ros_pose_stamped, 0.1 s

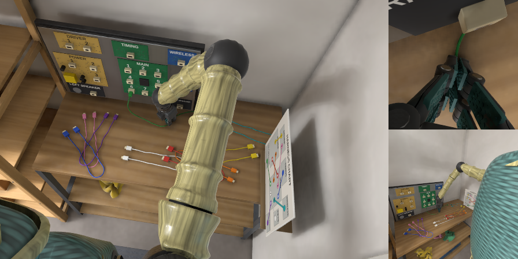R 780 -350 782, 13 -18 -98, -81 -59 0, 2. Camera 33 -214 1954, 49 -17 -85, -21 -98 8
pose: {position: {x: 0.7803, y: -0.3500, z: 0.7823}, orientation: {x: 0.885, y: -0.453, z: 0.099, w: 0.049}}
gripper: {position: 0.0023}

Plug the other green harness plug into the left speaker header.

pose: {position: {x: 0.7805, y: -0.3501, z: 0.7860}, orientation: {x: 0.885, y: -0.453, z: 0.100, w: 0.049}}
gripper: {position: 0.0001}
